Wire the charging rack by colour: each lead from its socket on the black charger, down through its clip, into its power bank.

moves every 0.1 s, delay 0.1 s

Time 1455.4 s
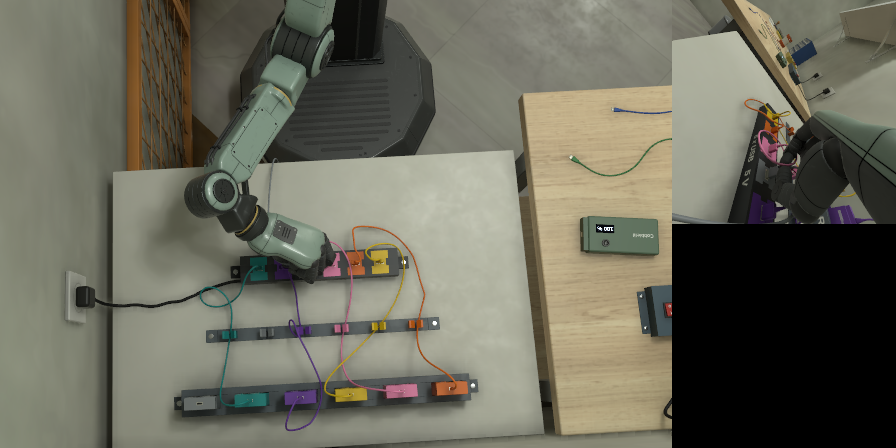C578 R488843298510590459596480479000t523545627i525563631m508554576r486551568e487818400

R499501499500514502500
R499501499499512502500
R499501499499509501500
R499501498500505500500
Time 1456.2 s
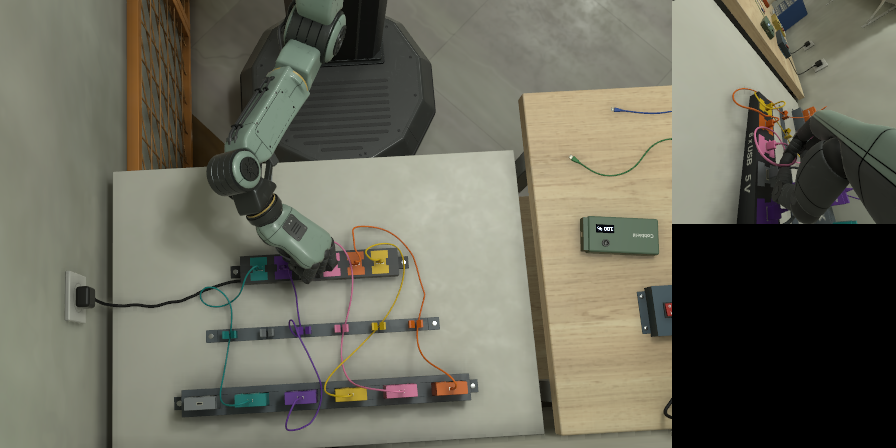C578 R487843299498591458590483459000t522545628i525563631m508554576r486551568e491820406

R499502498
R499504498
R499505498500501499500
R498507498499501498500
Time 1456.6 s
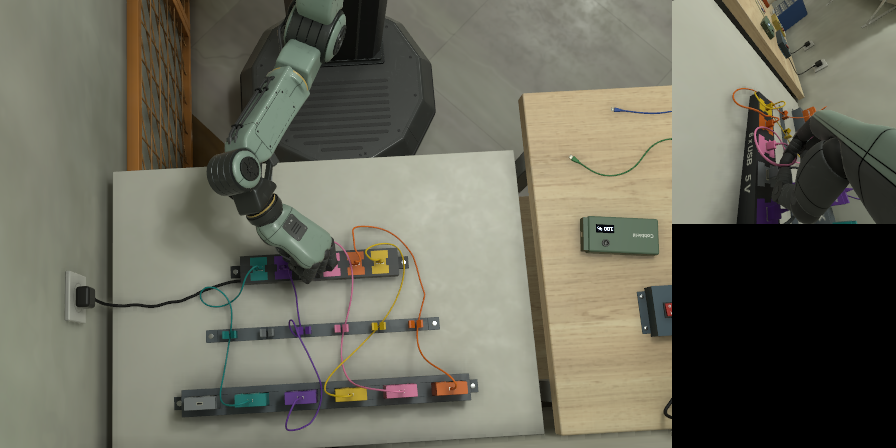C578 R487844299498591458590483459000t522545628i525563631m508554576r486551568e491820406

R498509498499501497500
R498510498
R499512499500500498500
R499513499500500498500
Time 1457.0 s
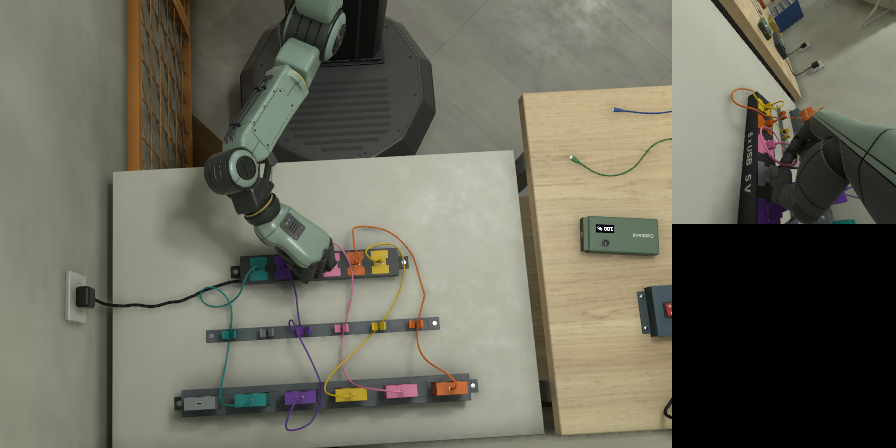C578 R487844298501590456589479459000t522544627i525563631m508554576r486551568e490820407

R499512499500501498500
R500510498
hold
hold
